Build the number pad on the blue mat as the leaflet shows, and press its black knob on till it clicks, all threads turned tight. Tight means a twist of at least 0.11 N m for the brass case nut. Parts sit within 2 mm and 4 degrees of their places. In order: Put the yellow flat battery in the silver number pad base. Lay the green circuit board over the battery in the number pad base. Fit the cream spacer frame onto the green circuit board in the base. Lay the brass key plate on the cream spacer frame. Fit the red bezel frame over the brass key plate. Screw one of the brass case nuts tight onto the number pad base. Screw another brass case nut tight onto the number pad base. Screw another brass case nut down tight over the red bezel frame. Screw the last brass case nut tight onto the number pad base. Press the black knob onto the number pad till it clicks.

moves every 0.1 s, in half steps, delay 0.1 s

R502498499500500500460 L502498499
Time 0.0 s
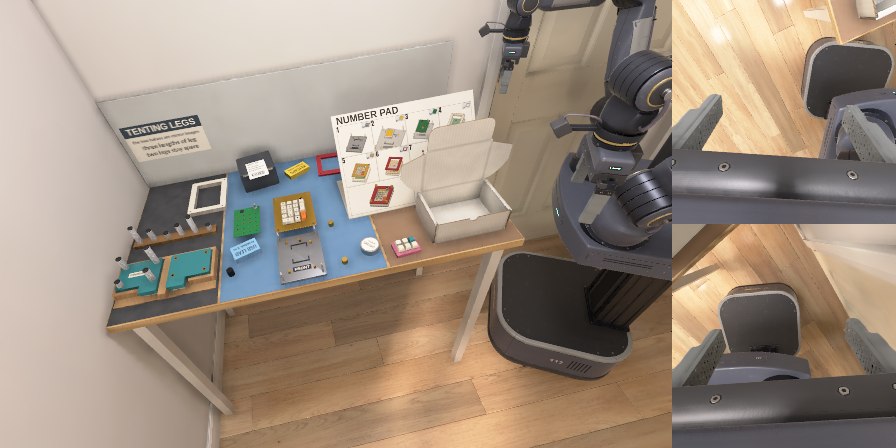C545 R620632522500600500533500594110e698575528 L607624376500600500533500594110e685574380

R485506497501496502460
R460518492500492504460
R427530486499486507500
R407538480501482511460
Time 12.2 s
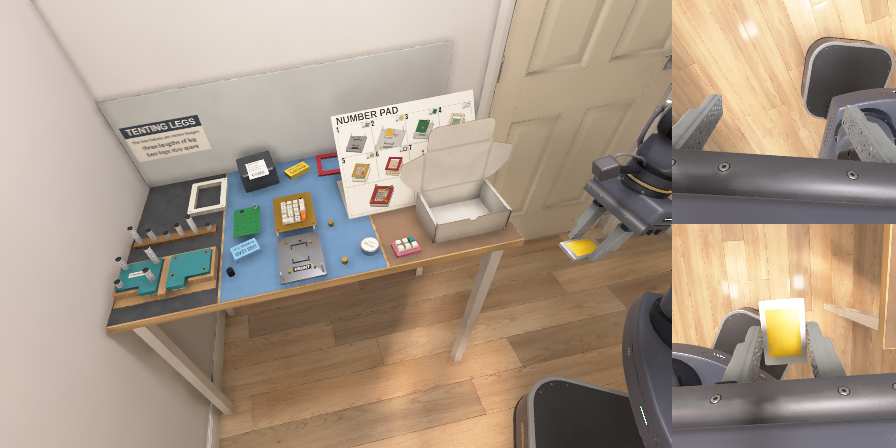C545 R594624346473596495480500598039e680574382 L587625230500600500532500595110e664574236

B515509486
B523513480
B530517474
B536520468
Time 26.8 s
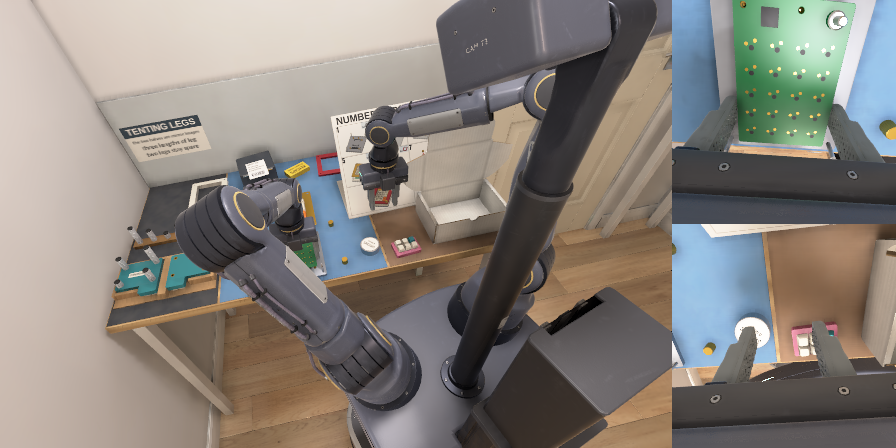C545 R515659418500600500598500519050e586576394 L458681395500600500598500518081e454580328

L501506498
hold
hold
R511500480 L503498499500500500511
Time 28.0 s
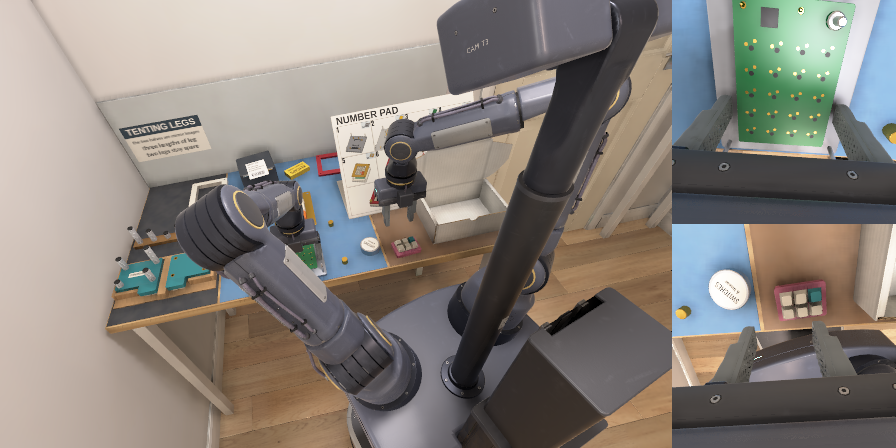C545 R523659403500600500598500519050e595574386 L458682395500600500598500518092e454580329

L501442496
L501414485
L499404477
L498412476
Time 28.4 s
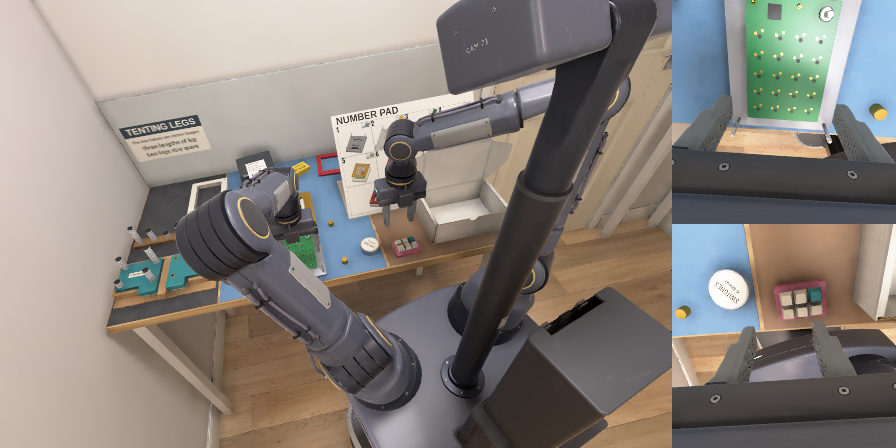C545 R523659403500600500598500519050e595574386 L458672394500600500598500518092e457578323

L498436480
L500466487
hold
L501498498
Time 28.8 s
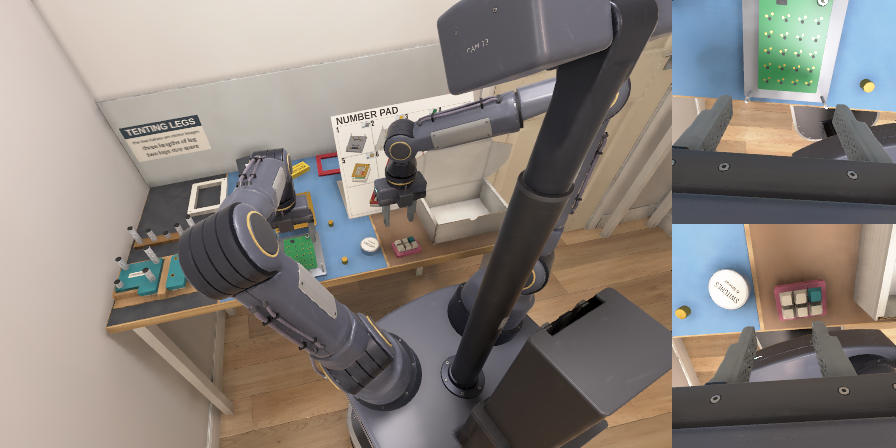C545 R523659403500600500598500519050e595574386 L457658390500600501598500518092e461576315

hold
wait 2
L501500498
R501498496
hold
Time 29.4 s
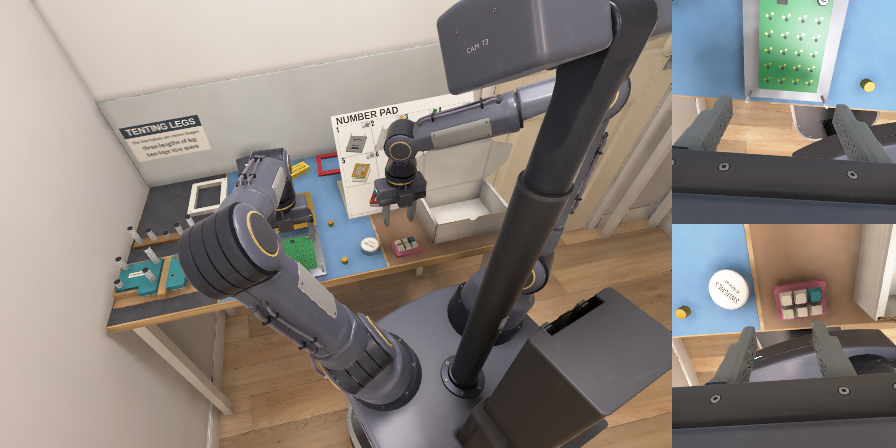C545 R523659403500600500598500519050e595574386 L457658390500600500598500518092e461576315

L501500498
hold
R500500500
B502503495
B508510482
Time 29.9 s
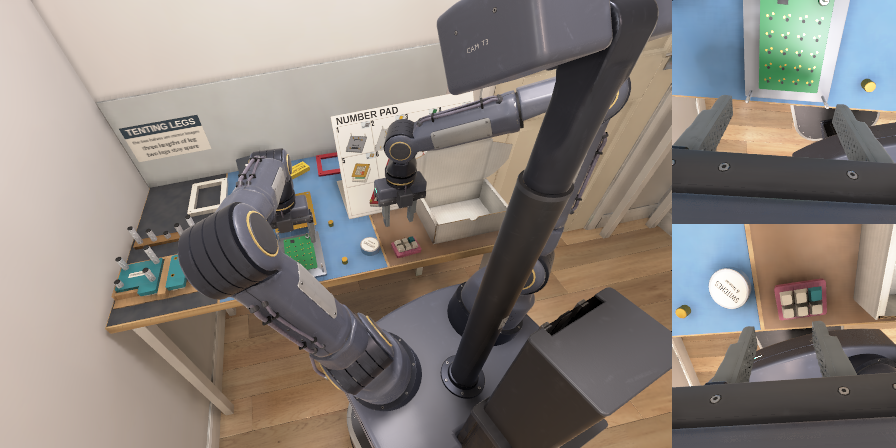C545 R523659403500600500598500519050e595574386 L457659390500600500598500518092e461576315

B517520464
B525529448
B530534438
B532536435
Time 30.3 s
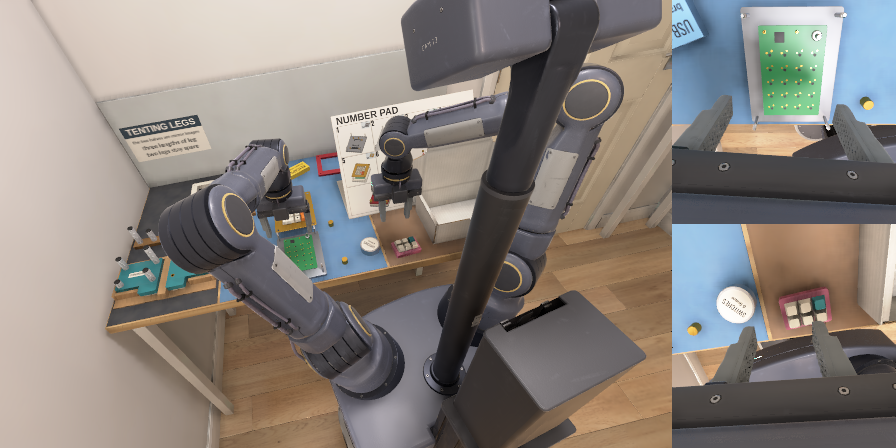C545 R521659408500600500600500508050e591574384 L453659402500600500600500507092e452576325

B529532441
B522526453
B514516470
R506498494502500500500
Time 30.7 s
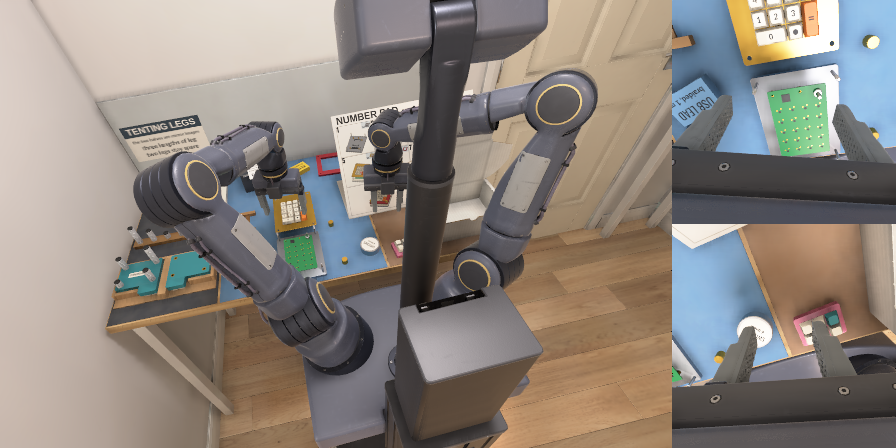C545 R517659415500600500600500493050e583574380 L450659420500600500600500491092e436576345

hold
hold
hold
hold
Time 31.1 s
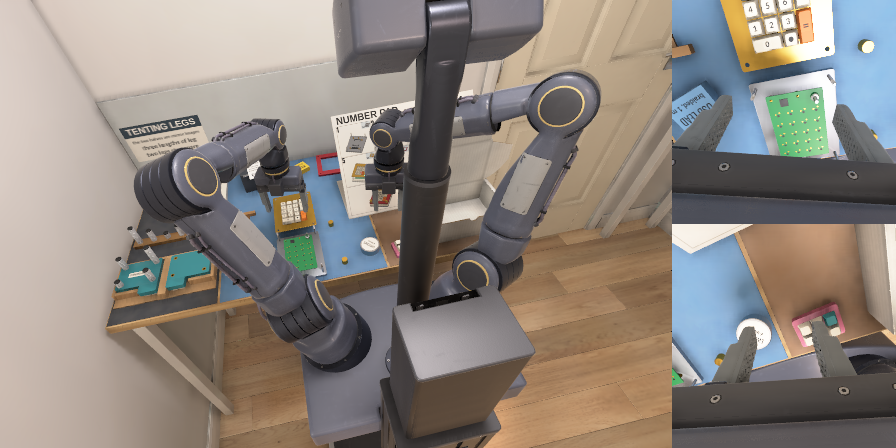C545 R518659415500600501600500492050e583574380 L451658421500600500600500490092e434576348

hold
hold
L477502517500498500460
L450506538500494500460
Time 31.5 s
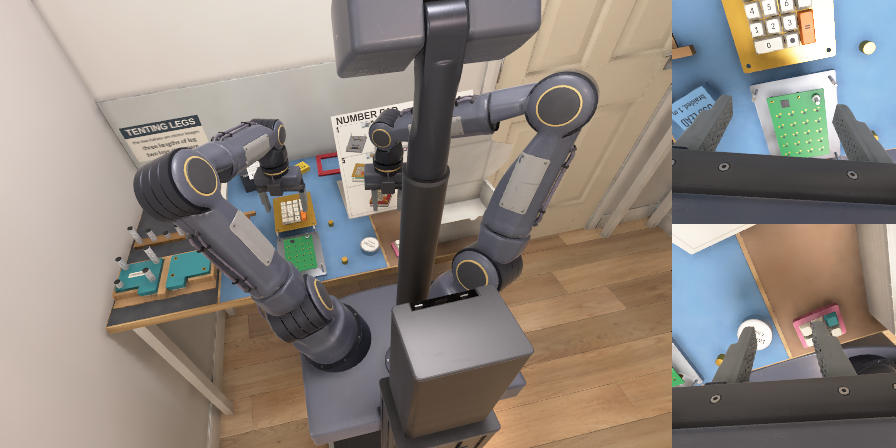C545 R518659416500600500600500492050e582574380 L450659421500600500600500490092e434576348

L425510558500490500460
L413512568500488500460
L404512573500488500460
L400512575502488500473
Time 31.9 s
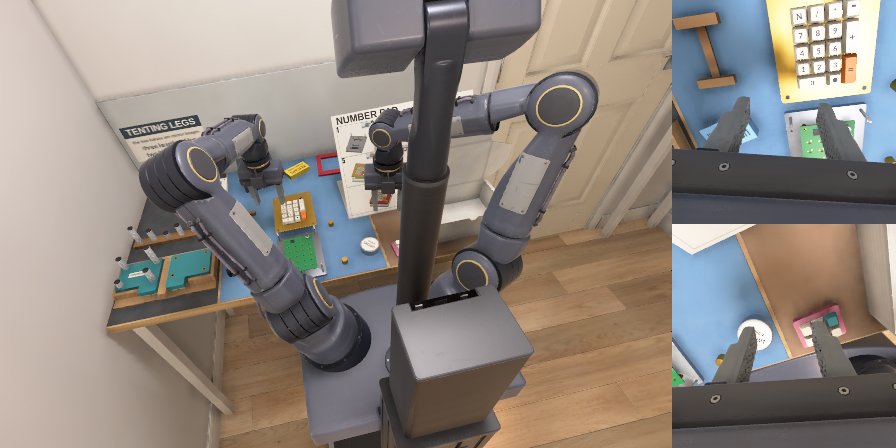C545 R518659416500600501600500492050e582574380 L434661434500600500600500497053e431579357

L402512575502488502500
L402514575502488502500
L400514577502488502500
L402512575502488500500
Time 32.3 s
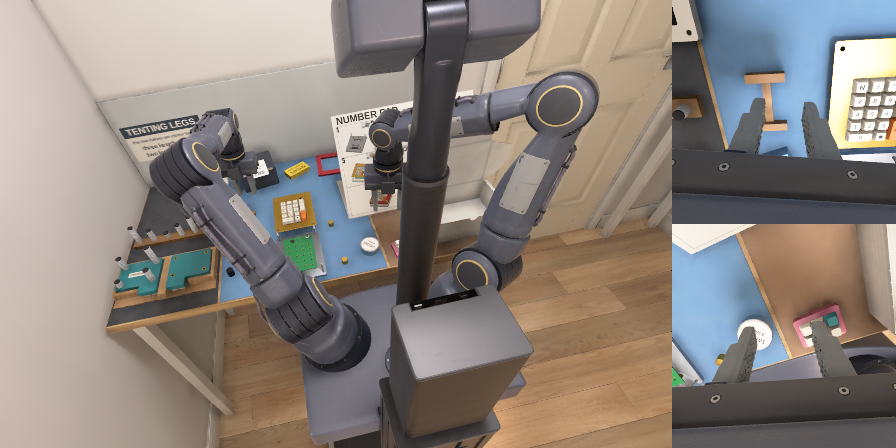C545 R518659416500600501600500492050e582574380 L416664448500600500600500505033e425586372

L402512575500488500500
L406512571500488502500
L417514564502490502500
L427516558502490502500
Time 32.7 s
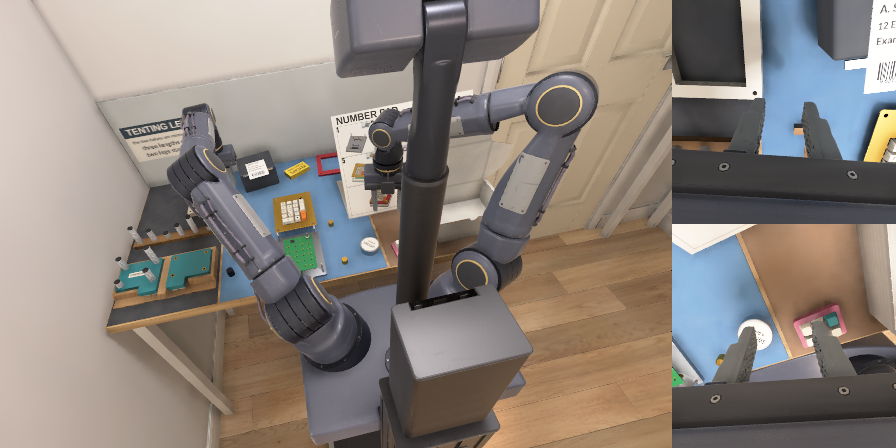C545 R518659416500600501600500492050e582574380 L394667465500600500599500514033e420601389

L448526541
L471540525500496502500
L490534507
L498518502
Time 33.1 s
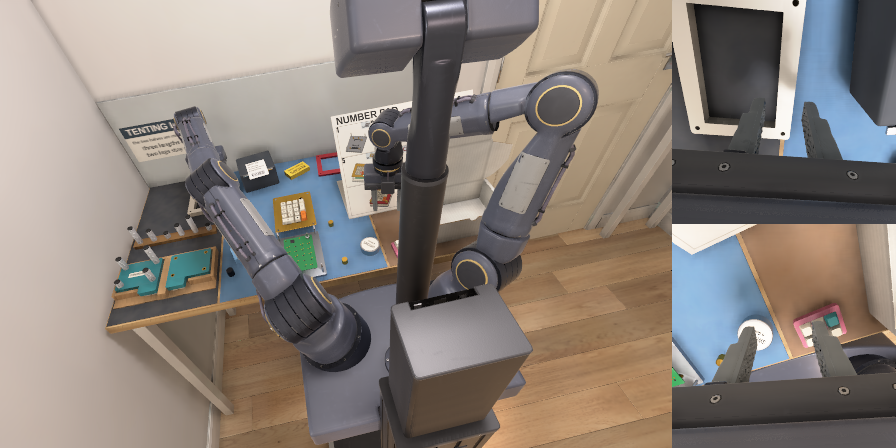C545 R518659416500600500600500492050e582574380 L385672472500600500598500518033e418617401

L502500500502500500500
hold
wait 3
L504496498
hold
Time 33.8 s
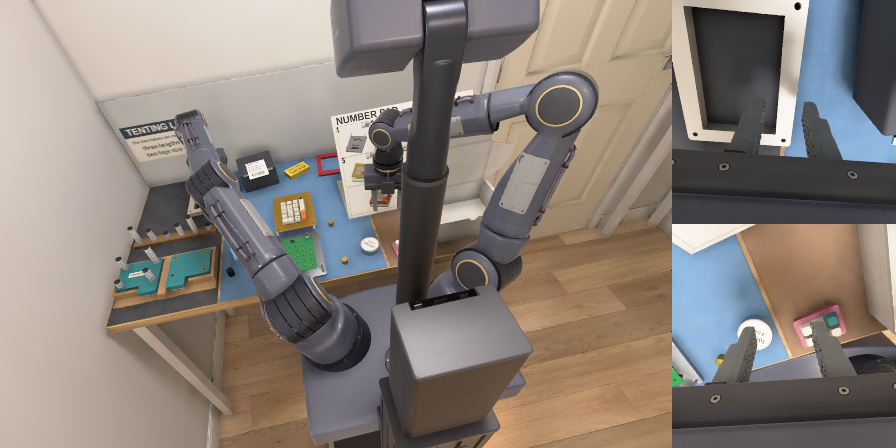C545 R518659416500600500600500492050e582574380 L384675473500600500598500518033e418618402

hold
hold
L506520496
L508538494
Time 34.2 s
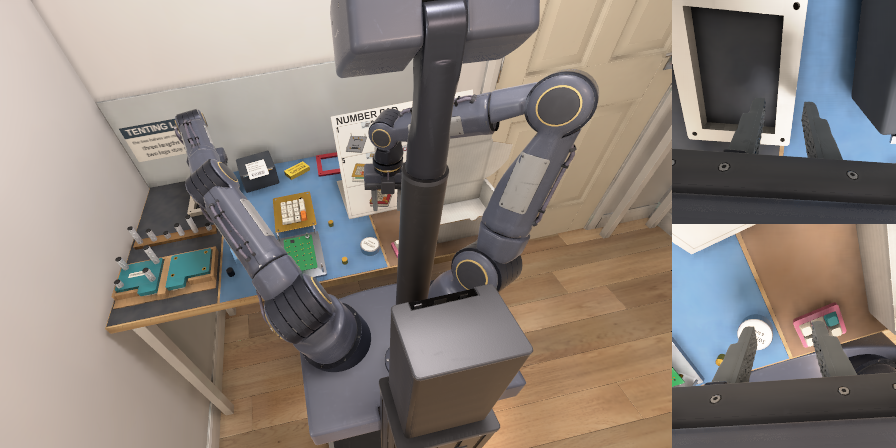C545 R518659416500600500600500492050e582574380 L384675473500600500598500518033e418618402

L506544494
L502532496
L502518496
L502504498
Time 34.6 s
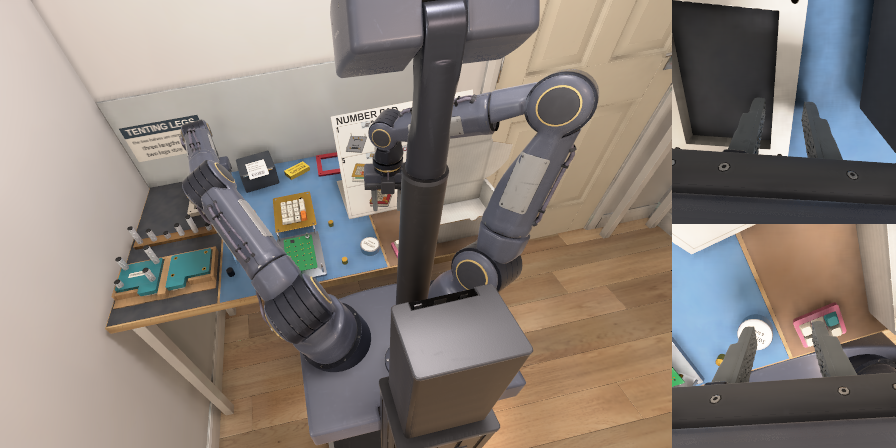C545 R518659416500600500600500492050e582574380 L385683472500600500598500518033e417617400

hold
L502498498500500500476
hold
hold
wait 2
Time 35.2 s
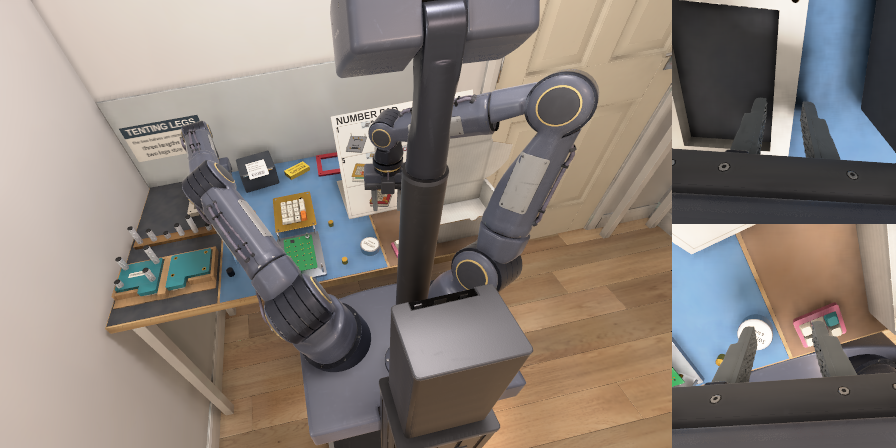C545 R518659416500600500600500492050e582574380 L385683472500600500598500518031e417617400

hold
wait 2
L502468498
L502436498
L502406498
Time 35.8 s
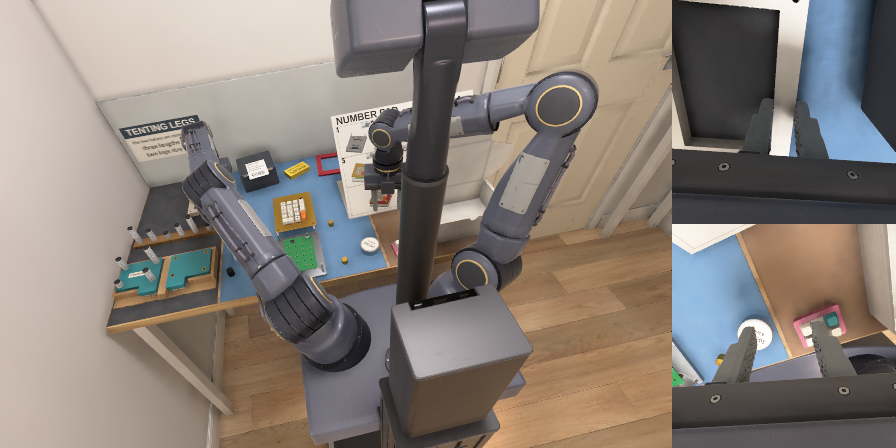C545 R518659416500600500600500492050e582574380 L385682472500600500598500518018e417617400

L506400494
L523406477
L542422458
L559448439e504408418
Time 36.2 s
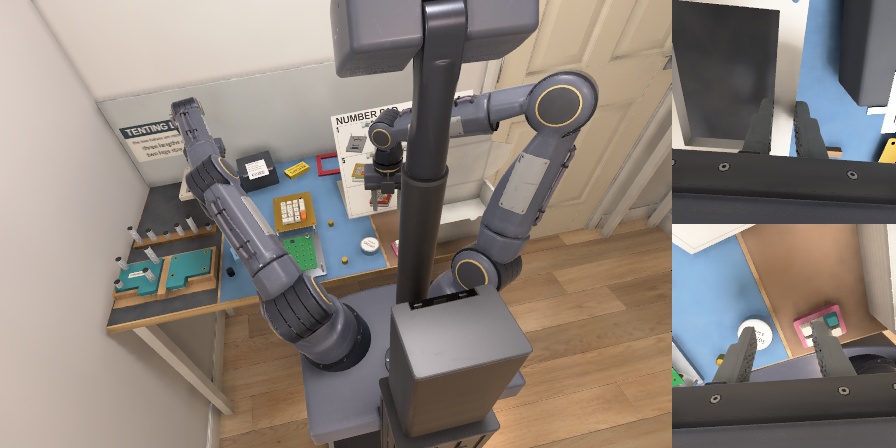C545 R518659416500600500600500492050e582574380 L387663471500600500598500518018e420612400

L570476429
L576494422
L584498418
L590498412
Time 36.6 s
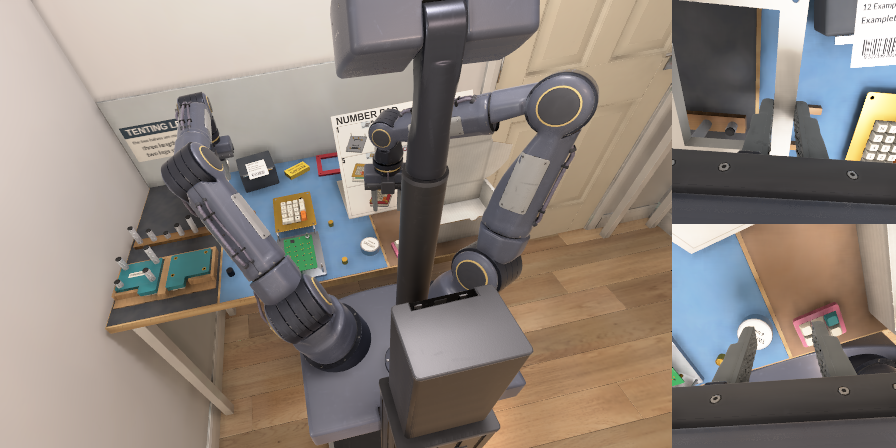C545 R518659416500600500600500492050e582574380 L400657457500600500598500518018e422594382

L591498410
L591498410
L588498412
L588498412
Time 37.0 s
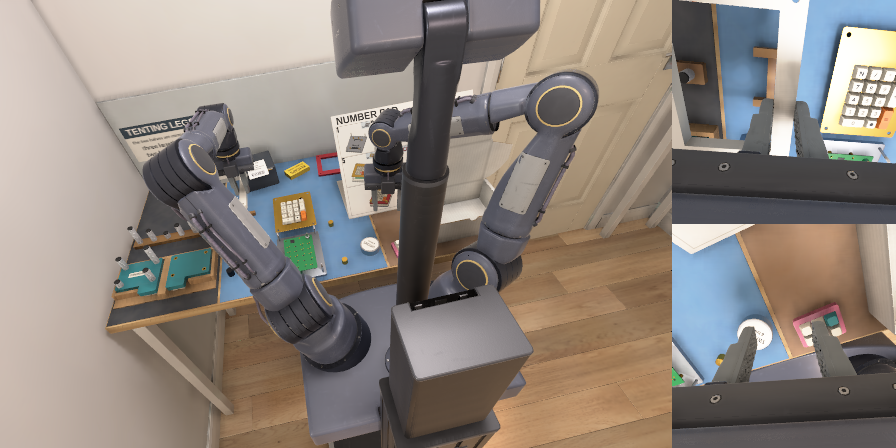C545 R518659416500600500600500492050e582574380 L416657442500600501598500519018e428582363

L591498410
L591498410
L588498412
L588496412
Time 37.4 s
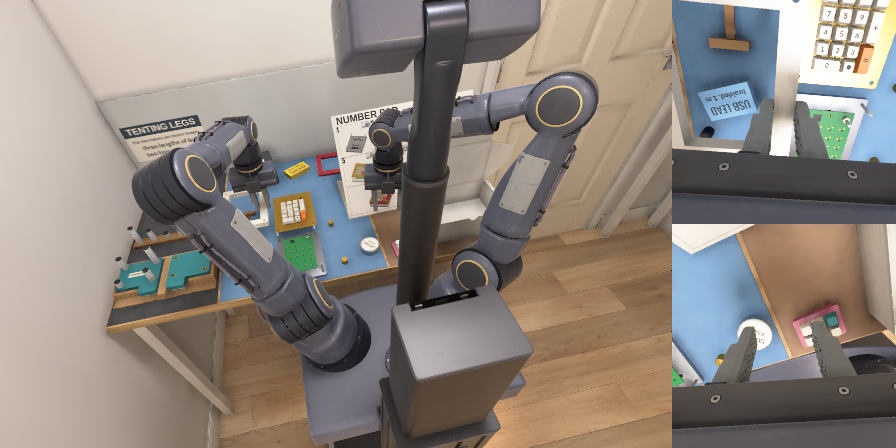C545 R518659416500600500600500492050e582574380 L434657424500600501598500519018e434576346

L586496414
L588498412
L586502414
L576516424
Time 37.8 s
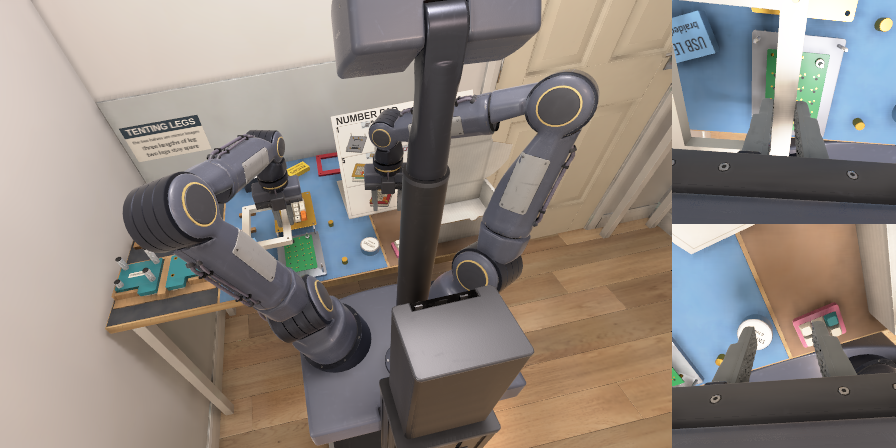C545 R518659416500600500600500492050e582574380 L454657404500600501598500519018e438575331

L557534443
L536548466
L519550483
L508538492
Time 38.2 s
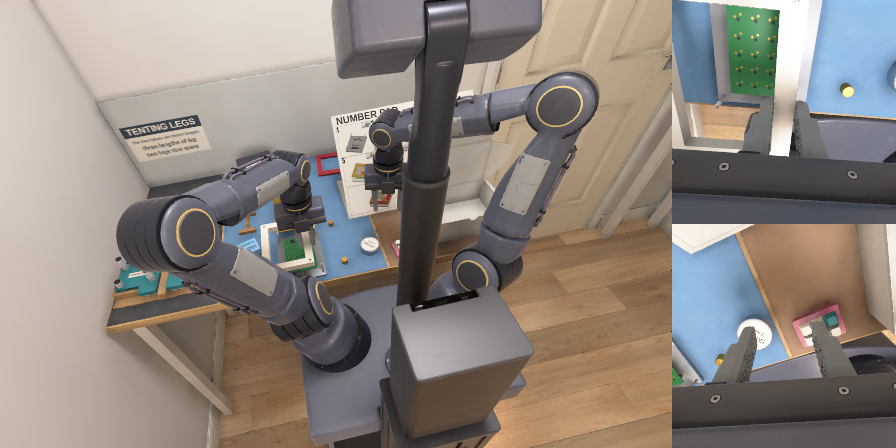C545 R518659416500600500600500492050e582574380 L466664392500600500598500518018e439576324

hold
hold
hold
hold
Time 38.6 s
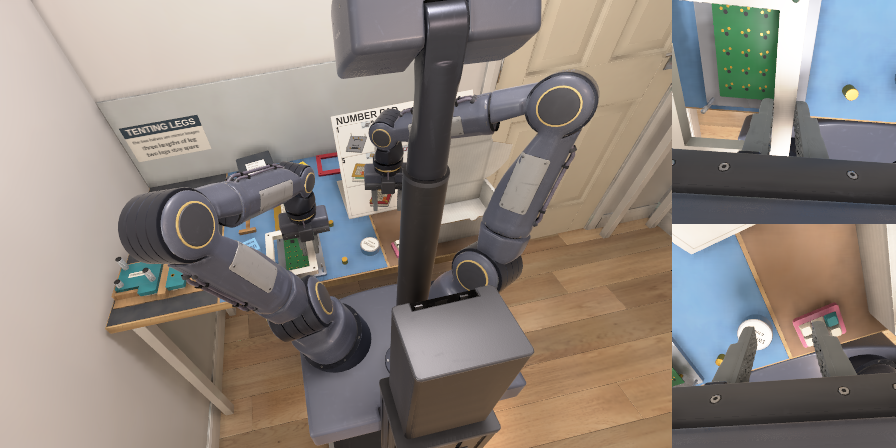C545 R518659416500600500600500492050e582574380 L467669391500600500598500518018e439576327

hold
hold
hold
L498500500
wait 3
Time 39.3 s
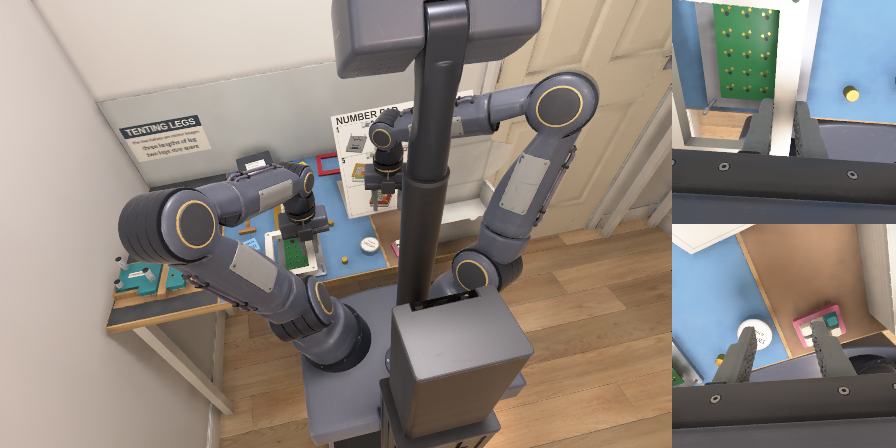C545 R518659416500600500600500492050e582574380 L466669391500600500598500518018e439576327

L511498521
L520498541
L522500545
L515502529
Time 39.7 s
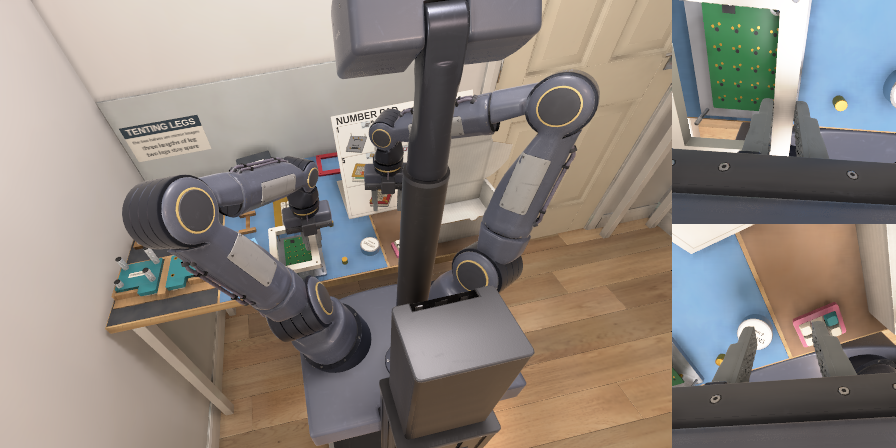C545 R518659416500600500600500492050e582574380 L469669397500600500598500518018e438575333

L507508512
L502512504502500502500
L500514498
L500514498
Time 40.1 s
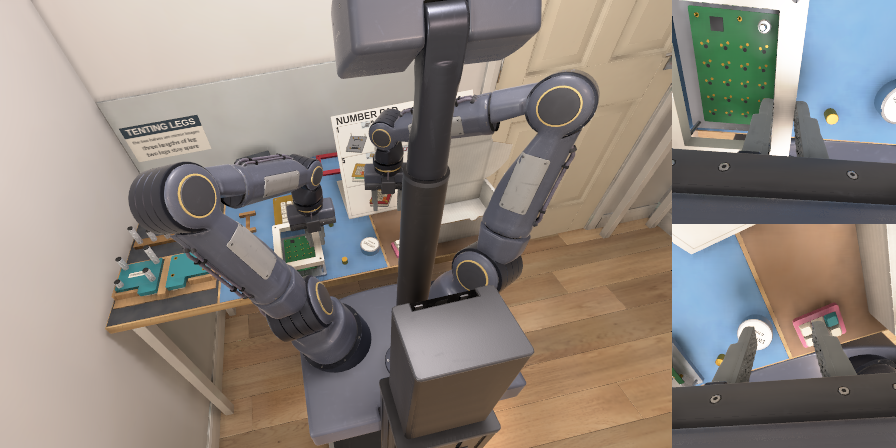C545 R518659416500600500600500492050e582574380 L470671400500600500598500518018e437575339

L500516498
L500518498
L502514500
L502506500
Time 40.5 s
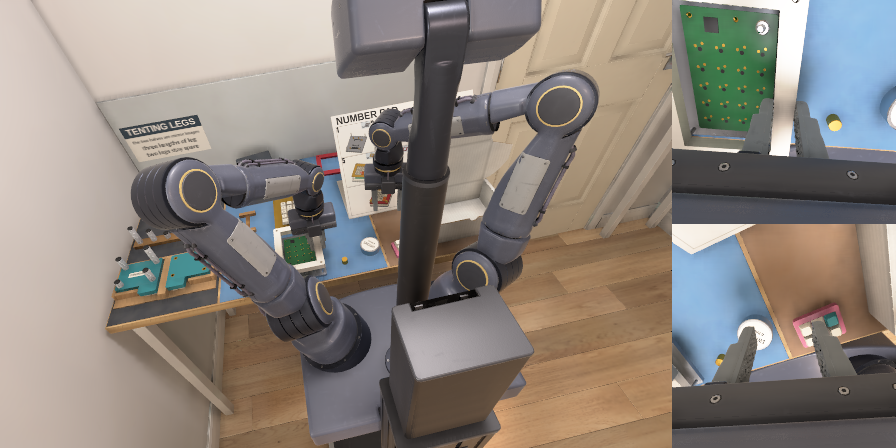C545 R518659416500600500600500492050e582574380 L470675400499600500598500518018e436575342

L500502498
L498502494
L500502494
L502502494
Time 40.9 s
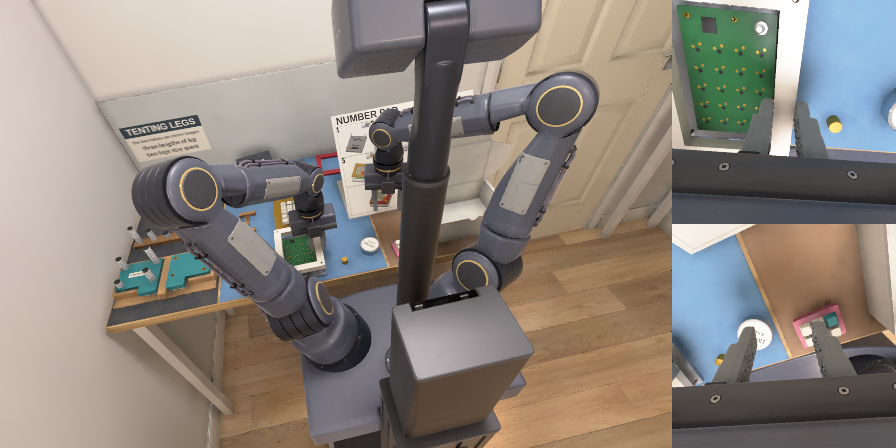C545 R518659416500600500600500492050e582574380 L470675399500600500598500518018e436575343

L500500500
L496500502
L498502502
L502504498
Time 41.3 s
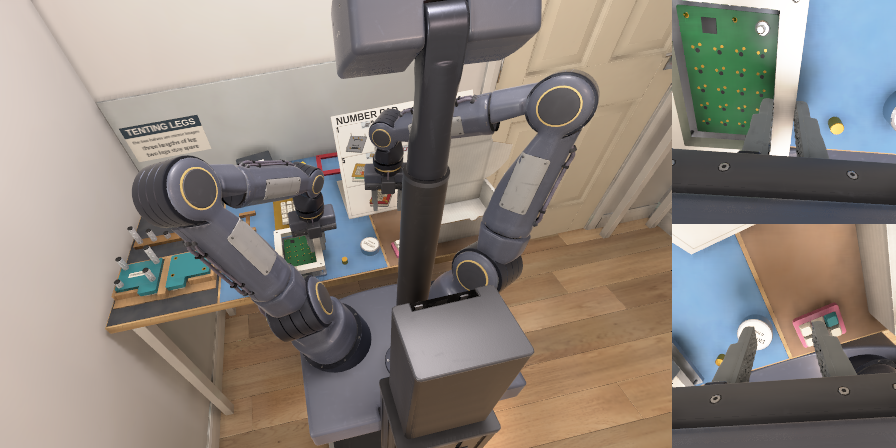C545 R518659416500600500600500492050e582574380 L470676400500600500598500518018e436575343

L502512498
L502518498
L500518498
L500514498
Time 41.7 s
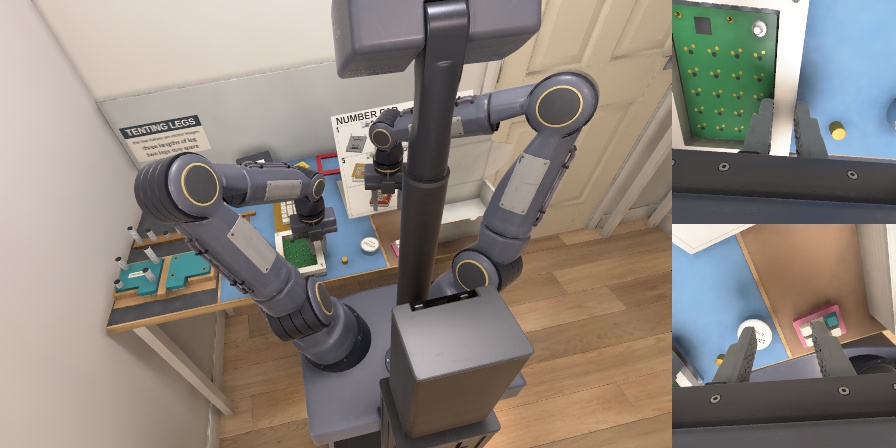C545 R518659416500600500600500492050e582574380 L470678400499600500598500518018e436575345

hold
hold
hold
L500498498500500500511
hold
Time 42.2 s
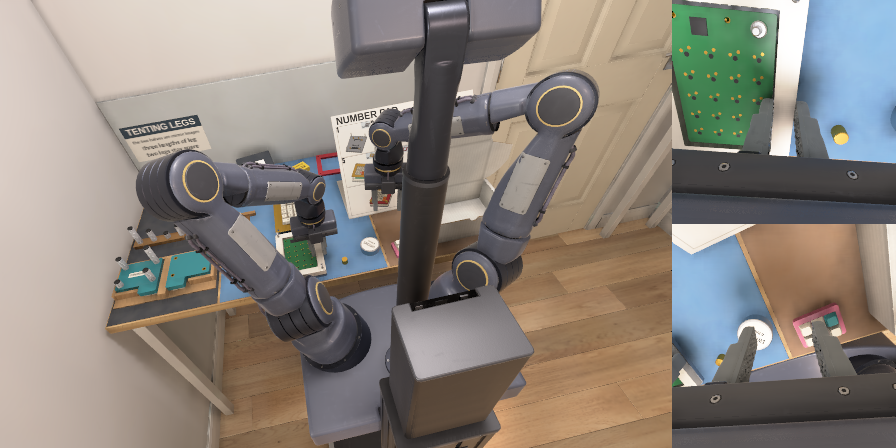C545 R518659416500600500600500492050e582574380 L470681400500600500598500518018e436575347

hold
hold
hold
hold
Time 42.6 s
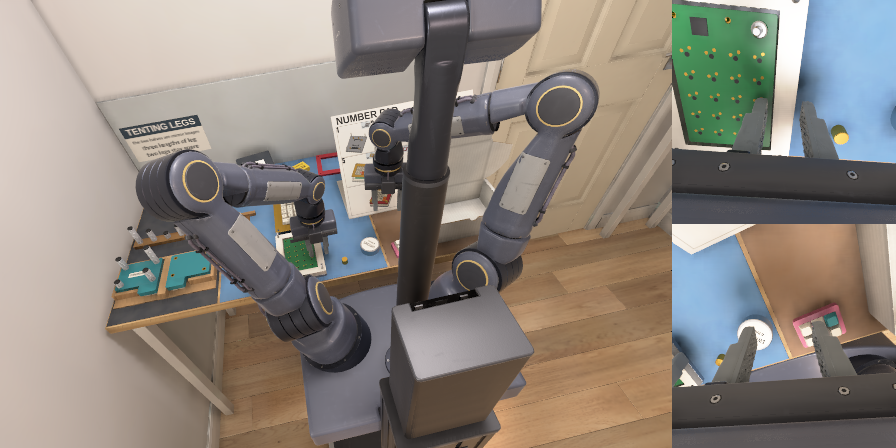C545 R518659416500600500600500492050e582574380 L470680400500600500598500518029e436575347

L502496498
L500474498
L498450502500500500540
L487440525500500500540
L473452553500500500540
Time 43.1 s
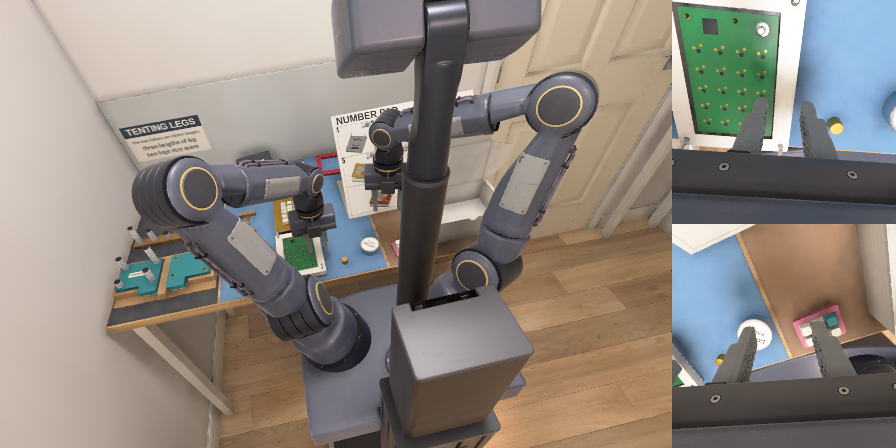C545 R518659416500600500600500492050e582574380 L470674400500600500598500518029e436575343

L460476580500500500540
L451498596500500500540
L447510601500500500540
L447512602500500500533
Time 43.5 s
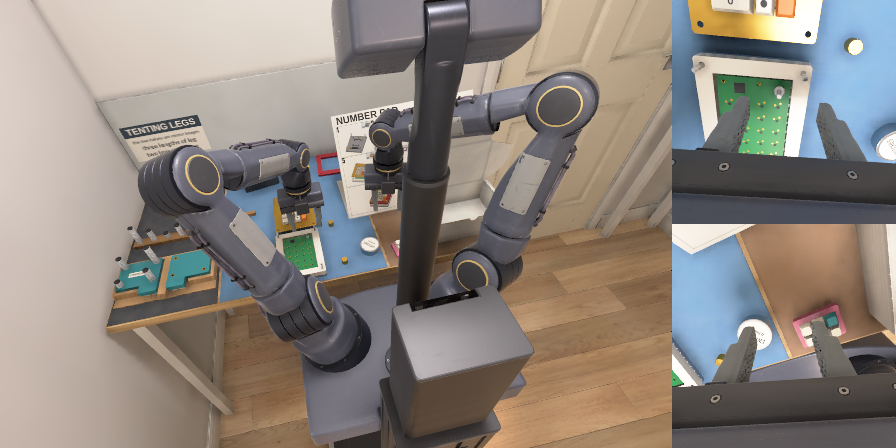C545 R518659416500600501600500492050e582574380 L461670417500600500598500518068e435576350

L451512596e478528579
L453510590e478530571
L460508574e483526557
L473506553
